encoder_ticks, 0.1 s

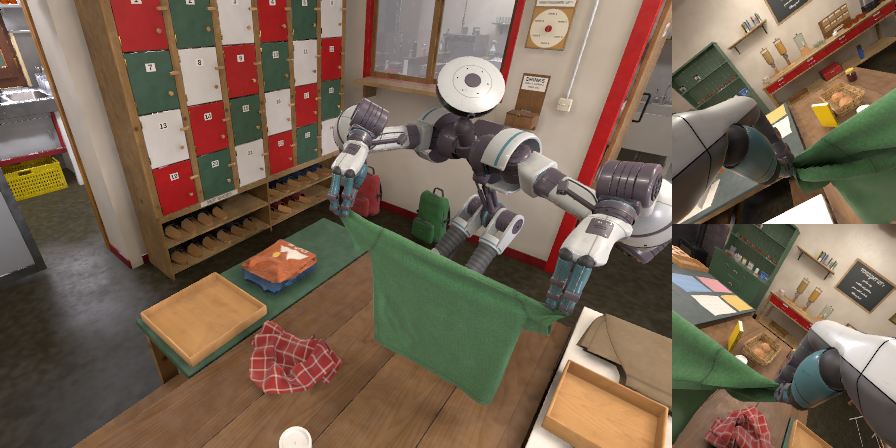R joints 126 -2 -62 65 51 -72 34, 899 283 464, 25 14 -96, 84 47 28, 0, tips 20 47 154, 29 63 155, 6 62 155. L joints 93 79 -24 85 66 -74 14, 732 743 442, 26 7 -96, -92 -28 -27, 0, tips 21 -48 154, 30 -63 155, 6 -61 154. Torso joints 353. Base. Camera 1360 964 902, -47 -73 -51, -85 53 2
3487,2031,1346,2792,2631,1226,2430,0,20,47,154,29,63,155,6,62,155,3101,2941,1777,3016,2800,1201,2210,0,21,-48,154,30,-63,155,6,-61,154,353,0,0,2048

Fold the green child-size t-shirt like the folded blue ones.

3521,2008,1276,2699,2693,1299,2414,0,23,70,146,29,48,149,7,57,152,3105,2926,1759,2993,2790,1215,2199,1,23,-70,147,29,-48,149,7,-56,152,350,0,0,2048
